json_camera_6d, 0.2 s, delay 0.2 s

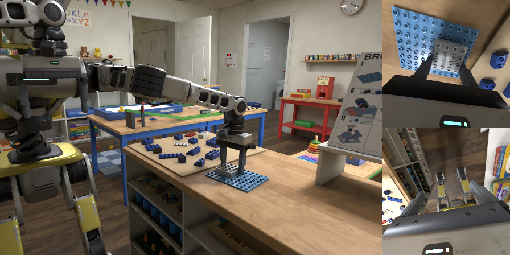R -313 -41 585, -1 97 23, -78 14 -61, 110. L 137 133 838, 0 97 23, -71 -17 69, 62. Base. Camera 1144, 1 -97 -23
{"right": {"position": [-0.313, -0.041, 0.585], "rotation": [0.629, 0.183, -0.756, -0.777, 0.140, -0.613], "gripper": 0.110}, "left": {"position": [0.137, 0.133, 0.838], "rotation": [-0.706, 0.162, -0.689, -0.708, -0.165, 0.687], "gripper": 0.062}, "base": [0.000, 0.000, 0.000]}

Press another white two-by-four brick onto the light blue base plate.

{"right": {"position": [-0.312, -0.042, 0.585], "rotation": [0.629, 0.183, -0.755, -0.777, 0.140, -0.614], "gripper": 0.110}, "left": {"position": [0.137, 0.133, 0.837], "rotation": [-0.712, 0.161, -0.683, -0.702, -0.167, 0.693], "gripper": 0.077}, "base": [0.000, 0.000, 0.000]}
